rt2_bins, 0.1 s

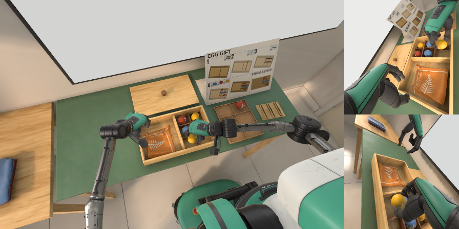R 409 121 104, 2 9 -100, 66 75 8, 22, tips 15 20 124, 15 70 125, 7 45 63, -10 43 56, -22 42 51. L 481 338 172, 0 0 -100, -72 70 0, 42, tips 15 -18 124, 24 -75 125, 7 -75 125, -10 -40 66, -21 -39 60. Base. Camera 157 303 909, 44 -14 -89, -28 -96 1

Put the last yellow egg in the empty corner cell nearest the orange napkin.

0 127 128 117 128 130 128 236 128 128 128 128 128 128 128 128 128 128 128 128 128 128 128 128 128 128 128 128 128 143 128 128 128 128 128 128 128 128 128 128 128 128 128 128 128 128 128 128
